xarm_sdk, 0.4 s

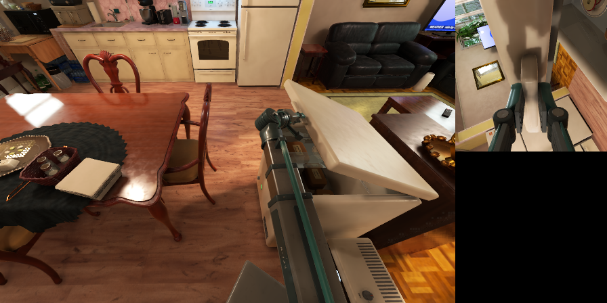R 715 270 467, 87 -37 -32, -20 32 -92, 14. Base. Camera 22 213 907, 58 36 -73, 54 -84 0
arm.set_servo_cartesian([714.6, 269.9, 467.4, -109.2, 12.0, -117.1])
arm.set_gripper_position(122)
base.move(0.0, 0.0, 0.0)

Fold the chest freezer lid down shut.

arm.set_servo_cartesian([693.2, 299.4, 351.3, -101.1, 6.6, -115.7])
arm.set_gripper_position(0)
base.move(0.1, -0.1, 0.0)
